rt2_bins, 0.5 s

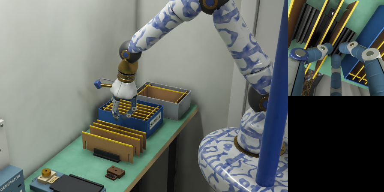R 488 224 116, 17 6 -98, 36 -93 1, 13, tips 0 -14 146, 13 7 147, -13 7 147. Base. Camera -520 1029 808, 67 -61 -43, -67 -74 2

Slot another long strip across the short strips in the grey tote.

0 123 126 102 129 129 127 237 128 130 127 125 127 128 130 126 128 128 128 128
